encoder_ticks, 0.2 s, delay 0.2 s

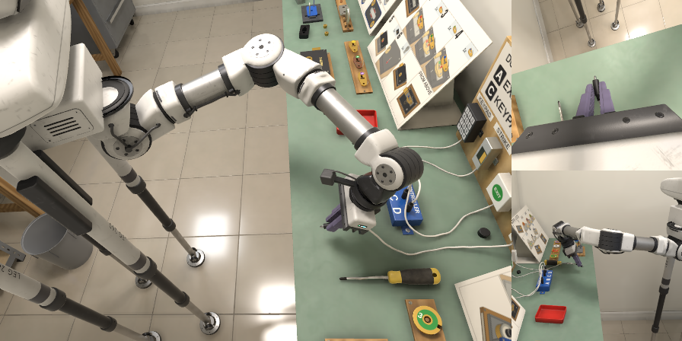R joints -4 103 101 83 55 97 126, 620 -311 65, -41 16 -90, 37 93 0, 11. Torso joints 609. Base. Camera 436 -610 737, 8 60 -79, 94 -30 -14
2001,3216,3194,2991,2671,3148,3480,11,609,0,0,2048

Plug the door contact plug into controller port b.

1905,3273,3163,3055,2797,3044,3508,0,609,0,0,2048
